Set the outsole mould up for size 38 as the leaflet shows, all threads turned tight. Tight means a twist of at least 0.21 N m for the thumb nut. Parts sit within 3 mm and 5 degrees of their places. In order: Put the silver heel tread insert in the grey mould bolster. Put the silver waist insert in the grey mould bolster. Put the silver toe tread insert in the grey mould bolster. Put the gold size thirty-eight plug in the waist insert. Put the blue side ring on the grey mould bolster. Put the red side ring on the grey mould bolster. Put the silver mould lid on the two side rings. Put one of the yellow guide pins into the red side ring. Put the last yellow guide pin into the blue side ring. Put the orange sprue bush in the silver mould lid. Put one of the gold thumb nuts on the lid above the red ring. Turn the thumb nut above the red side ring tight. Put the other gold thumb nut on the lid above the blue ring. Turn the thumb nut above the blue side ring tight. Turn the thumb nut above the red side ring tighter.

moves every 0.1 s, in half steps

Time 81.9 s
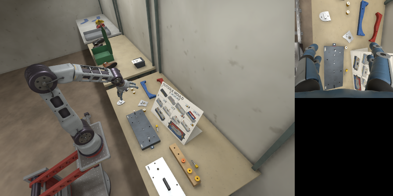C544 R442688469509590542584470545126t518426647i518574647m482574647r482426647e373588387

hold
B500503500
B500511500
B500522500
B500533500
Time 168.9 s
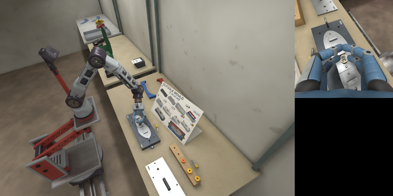C544 R459736432498568427400496499000t518492641i518503640m482516647r482483646e407616474

Rt500493503i500509504m500489496r500511496
Rt500489504i500514506m500495498r500505498
Rt500493503i500510504m500492497r500508498
Rt500511495i500486493m500474487r500526488
Rt500526486i500466478m500459474r500541475
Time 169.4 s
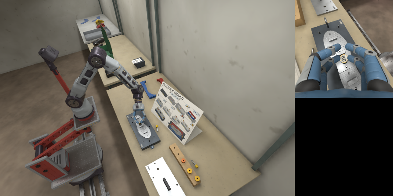C544 R459736432498568427400496499000t518491642i518505641m482516646r482483646e407616474

Rt500527484i500464474m500454468r500546468
Rt500516491i500478485m500459474r500542474
Rt500509495i500487493m500467482r500534482
Rt500503498i500495498m500475488r500526488
Rt500496501i500504502m500484494r500516494
Rt500490504i500513506m500494499r500506499
Rt500490504i500513506m500495499
Rt500502500i500498499m500483493r500518493
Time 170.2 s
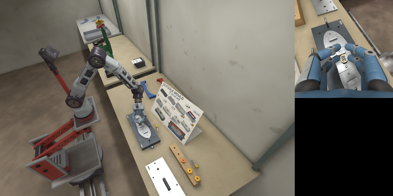C544 R459736432498568427400496499013t518484644i518513645m482517647r482482647e407616474

Rt500519491i500475485m500466481r500535481
Rt500530482i500462472m500454467r500546467
Rt500521486i500472479m500454468r500546468
Rt500515491i500480487m500459474r500540475
Rt500508496i500488494m500467482r500532483
Rt500502499i500497499m500475489r500524489
Rt500495502i500505503m500485494r500515495
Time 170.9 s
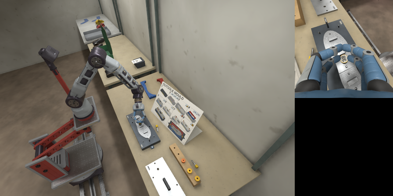C544 R459736432498568427400496499000t518492641i518503639m482516646r482483646e407616474

Rt500489504i500514507m500494499r500505499
Ri500513506
Rt500504499i500496498m500481492r500519492
Rt500521489i500473483m500464479r500536480
Rt500530483i500462472m500454467r500546468
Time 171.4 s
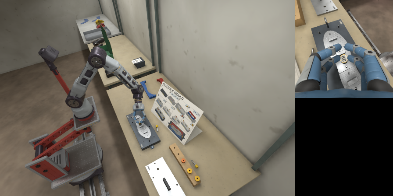C544 R459736432498568427400496499000t518492641i518504640m482516646r482483646e407616474

Rt500519488i500474481m500456470r500544470
Rt500512494i500484491m500463479r500537479
Rt500505497i500492497m500471486r500529486
Rt500499500i500501501m500480492r500520492
Rt500492503i500510505m500490497r500510497
Rt500490504i500514506m500495499r500505499
Rt500498501i500504502m500486495r500513495
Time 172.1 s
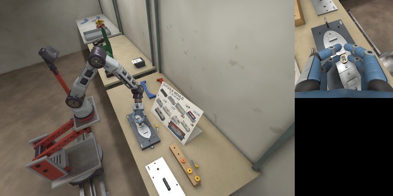C544 R459736432498568427400496499009t518486644i518511643m482517647r482482647e407616474

Rt500515493i500480489m500469484r500531484
Rt500528484i500463474m500455469r500545470
Rt500523486i500468477m500454468r500546469
Rt500515492i500479487m500460475r500540476
Rt500508496i500488494m500468483r500532483
Rt500501499i500496499m500477489r500524490
Rt500495502i500505503m500486495r500514495
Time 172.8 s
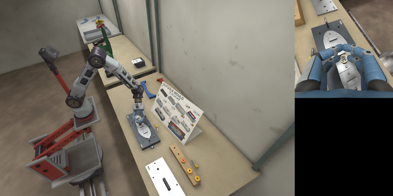C544 R459736432498568427400496499000t518492641i518503640m482516646r482483646e407616474

Rt500489504i500514506m500495499r500505499
Ri500513505r500506498
Rt500503499i500497498m500482493r500518493
Rt500520490i500474484m500465480r500535481
Rt500530483i500461472m500454467r500546468
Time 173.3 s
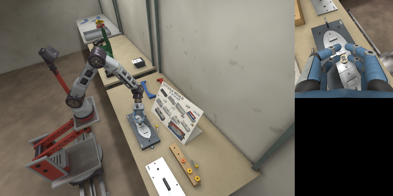C544 R459736432498568427400496499000t518491641i518505640m482516647r482483647e407616474

Rt500521488i500472481m500455469r500545470
Rt500513493i500482490m500463478r500538478
Rt500506497i500491496m500471485r500530485
Rt500499500i500499500m500479491r500521491
Rt500493502i500508504m500489496r500511496
Rt500490504i500514506m500495499r500505499
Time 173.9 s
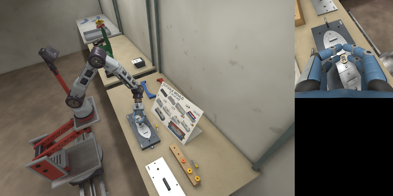C544 R459736432498568427400496499003t518488643i518507642m482516647r482482647e407616474

Rt500494502i500509504m500491497r500510497
Rt500511495i500485492m500472487r500528487
Rt500526486i500466477m500458473r500543473
Rt500526485i500465475m500454468r500546469
Rt500516491i500478486m500459473r500542474
Rt500509495i500487493m500466481r500534482
Rt500503498i500495498m500475488r500525488
Rt500496501i500504502m500484494r500516494
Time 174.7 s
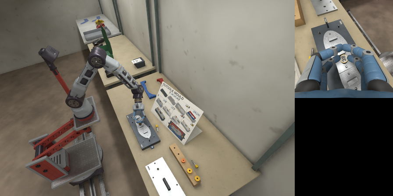C544 R459736432498568427400496499000t518492641i518503640m482516647r482483646e407616474

Rt500490504i500514506m500494498r500506498
Rm500495498r500506498
Rt500502499i500498499m500483493r500518493
Rt500519491i500475485m500465481r500535482
Rt500529483i500462472m500454468r500546468
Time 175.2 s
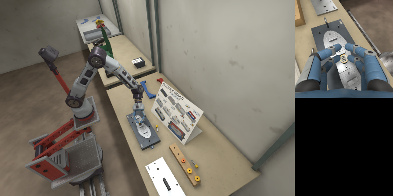C544 R459736432498568427400496499000t518491641i518505640m482516647r482483646e407616474

Rt500521488i500472480m500455469r500545470
Rt500513493i500482490m500462477r500538478
Rt500506497i500491496m500470485r500529485
Rt500499500i500499500m500479491r500521491
Rt500492502i500508504m500489496r500511496
Rt500489504i500514506m500494499r500505499
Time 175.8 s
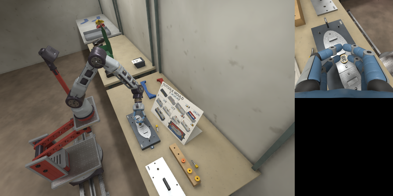C544 R459736432498568427400496499003t518488642i518507642m482517647r482483647e407616474

Rt500494503i500509505m500492498r500507498
Rt500511496i500486493m500473488r500526488
Rt500526486i500466478m500458473r500541474
Rt500527484i500464474m500454467r500546468
Rt500517490i500478485m500459473r500542474
Rt500510495i500486492m500467481r500534482
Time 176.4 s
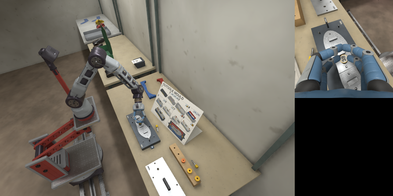C544 R459736432498568427400496499000t518493641i518503640m482515646r482483646e407616474

Rt500503498i500495498m500475488r500526489
Rt500497501i500504502m500484494r500516494
Rt500490503i500513505m500494498r500506498
Rt500491503i500513505m500495498r500506498
Rt500502499i500498499m500483492r500518493
Rt500519491i500475486m500466481r500535482
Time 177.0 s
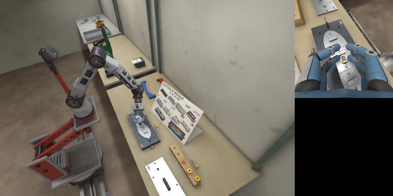C544 R459736432498568427400496499007t518487643i518510643m482516646r482482647e407616474

Rt500529483i500462473m500454468r500547468
Rt500520488i500472480m500456469r500545469
Rt500513493i500482489m500463478r500538478
Rt500506497i500491495m500471485r500530485
Rt500499500i500499500m500479491r500521491
Rt500493503i500508504m500489496r500511496
Rt500489504i500514506m500495499r500505499
Rt500494503i500509504m500493498r500508498
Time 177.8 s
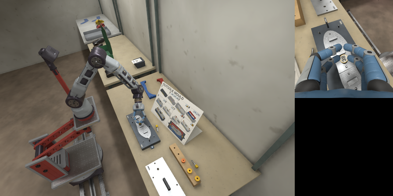C544 R459736432498568427400496499008t518486644i518510643m482517647r482482647e407616474

Rt500511495i500486493m500474488r500527488
Rt500526486i500466478m500459474r500542474
Rt500527484i500464475m500454468r500546468
Rt500516491i500478485m500459474r500541474
Rt500510495i500486492m500466481r500534481
Rt500503498i500495498m500475488r500525488
Rt500496501i500504502m500484494r500516494
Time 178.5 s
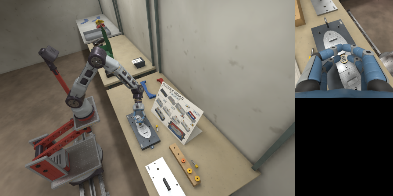C544 R459736432498568427400496499000t518492641i518504640m482516646r482483646e407616474

Rt500490503i500513505m500494498r500506498
Rt500491503i500513505m500494498r500505498
Rt500501500i500499500m500484494r500515494
Rt500518492i500476487m500467483r500533483
Rt500529484i500462473m500454468r500546469
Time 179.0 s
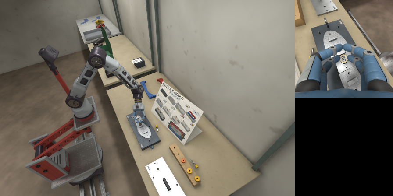C544 R459736432498568427400496499000t518492641i518503640m482516646r482483646e407616474

Rt500522487i500471479r500546469
Rt500515492i500480487m500460475r500540476
Rt500508496i500488494m500468483r500532484
Rt500501499i500497499m500477490r500524490
Rt500495502i500506503m500486495r500514495
Rt500489504i500514506m500495499r500506499
Rt500492503i500511505m500493498r500508498
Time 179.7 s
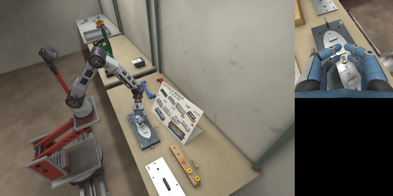C544 R459736432498568427400496499011t518485644i518512644m482517647r482482647e407616474

Rt500509496i500488494m500474488r500526488
Rt500525486i500467478m500459474r500542474
Rt500527484i500464474m500454468r500546468
Rt500517490i500477484m500457472r500543472
Rt500510494i500485491m500465479r500535480
Rt500504498i500494497m500473487r500527487
Rt500497501i500502502m500482493r500518493
Rt500491503i500512505m500492497r500508497
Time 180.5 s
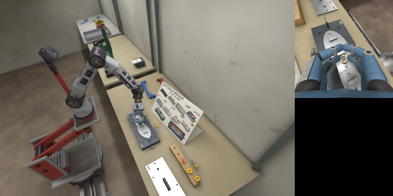C544 R459736432498568427400496499000t518491641i518504640m482516647r482483647e407616474

Rt500490503i500514505m500494498r500505498
Rt500501500i500499500m500483493r500517494
Rt500518492i500476487m500466481r500535482
Rt500529483i500462473m500454467r500547468
Rt500521487i500471479m500454468r500545469
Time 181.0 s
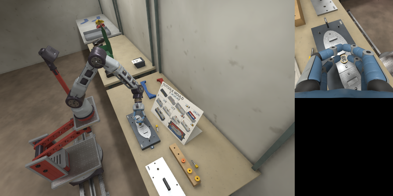C544 R459736432498568427400496499000t518493640i518503639m482516646r482484646e407616474

Rt500514492i500481487m500461476r500539476
Rt500507497i500489495m500469484r500531484
Rt500501499i500498499m500477490r500522490
Rt500494502i500507503m500487495r500513495
Rt500489504i500514506m500495499r500505499
Rr500506498
Rt500507497i500491496m500477490r500523490
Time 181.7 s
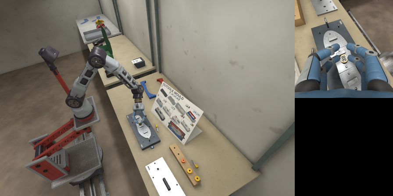C544 R459736432498568427400496499017t518482645i518515645m482517647r482482647e407616474

Rt500524488i500469481m500461477r500539477
Rt500529483i500462472m500454467r500546468
Rt500519488i500474481m500455468r500545469
Rt500513492i500481488m500461476r500539477
Rt500507496i500490494m500469483r500531484
Rt500500499i500498500m500477490r500523490
Rt500494503i500507504m500487496r500513496
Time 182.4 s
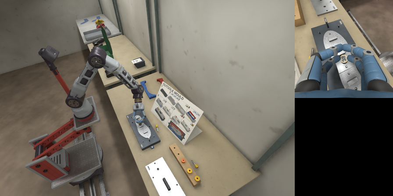C544 R459736432498568427400496499000t518492641i518503640m482516646r482483646e407616474

Rt500489504i500514506m500495498r500505498
Rm500494498r500506498
Rt500507497i500491496m500477490r500523490
Rt500523488i500469481m500461477r500539477
Rt500529484i500462473m500454468r500546469
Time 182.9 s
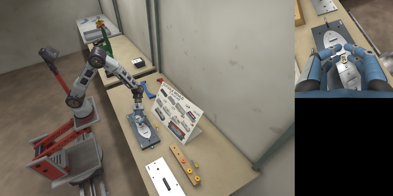C544 R459736432498568427400496499000t518492641i518503640m482516647r482483646e407616474

Rt500518489i500475482m500456470r500544471
Rt500511494i500484490m500463478r500537479
Rt500505497i500492496m500471485r500529486
Rt500498501i500501501m500480492r500520492
Rt500492504i500510505m500490497r500510497
R500500500502500500500t500489504i500514506m500495498r500505498
R498504498506500498500t500498501i500504502m500486495r500513495
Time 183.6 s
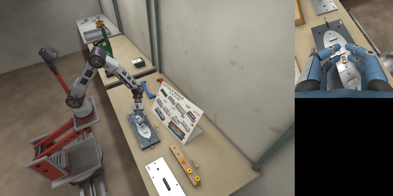C544 R459737432498569427400496499014t518484644i518513645m482517647r482482647e407615474

R498506498512500499500t500515493i500480489m500469484r500531484
R496508498516502499500t500528484i500463474m500455469r500545470
R498508498516502497500t500524486i500468477m500454468r500546469
R498508496514500497500t500514492i500480488m500461476r500539477
R498506498510500499500t500507496i500489494m500469483r500531484
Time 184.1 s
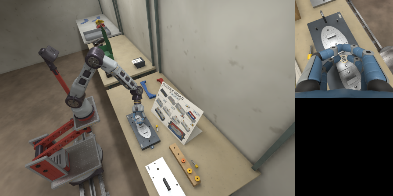C544 R458739431499577437400498499000t518493641i518503640m482516646r482483646e405613470

R500502500t500501499i500498499m500477490r500522490
Rt500494502i500507503m500487495r500513495
Rt500490504i500514506m500495498r500505499
Ri500512505
Rt500507498i500491496m500477490r500523491
